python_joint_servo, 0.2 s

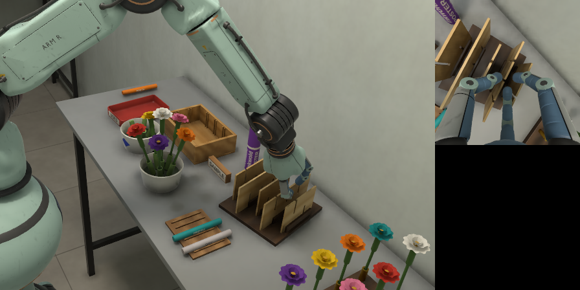R joints 44 40 95 54 29 1, 486 -373 906, 46 0 -89, 1 -100 0, 23, tips 0 -19 147, 17 10 147, -17 10 146. Torso joints 290. Base. Camera -301 -831 1600, 62 55 -56, 70 -71 8
arm.servo_j([0.765, 0.705, 1.663, 0.939, 0.509, 0.013])
arm.gripper.move(0.023)
arm.move_thumb(0.000, -0.019, 0.147)
arm.move_index(0.017, 0.010, 0.147)
arm.move_middle(-0.017, 0.010, 0.146)
torso.move(0.290)
base.move(0.000, 0.000, 0.000)

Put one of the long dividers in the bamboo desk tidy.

arm.servo_j([0.761, 0.732, 1.665, 0.985, 0.489, -0.035])
arm.gripper.move(0.017)
arm.move_thumb(0.000, -0.013, 0.147)
arm.move_index(0.013, 0.008, 0.147)
arm.move_middle(-0.013, 0.008, 0.146)
